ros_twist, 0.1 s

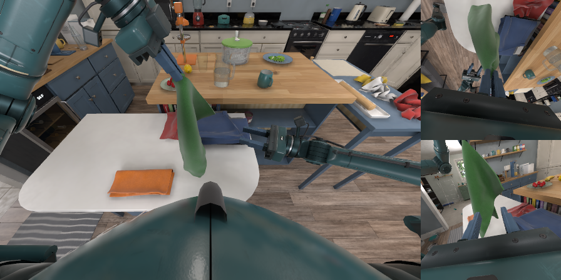R 425 -114 1066, 36 93 -3, 93 -36 1, 44. L 444 79 1257, 21 -42 -88, 97 -4 25, 5. Base. Head 0 49. Camera 107 0 1403, 66 0 -75, 0 -100 0

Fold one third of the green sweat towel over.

right_twist: {linear: {x: -0.006, y: 0.004, z: 0.001}, angular: {x: -0.05, y: 0.00, z: -0.11}}
right_gripper: {position: 0.044}
left_twist: {linear: {x: 0.000, y: 0.000, z: 0.000}, angular: {x: -0.13, y: 0.17, z: 0.44}}
left_gripper: {position: 0.000}
cmd_vel: {linear: {x: 0.000, y: 0.000}, angular: {z: 0.00}}
head: {pan: 0.00, tilt: 0.00}
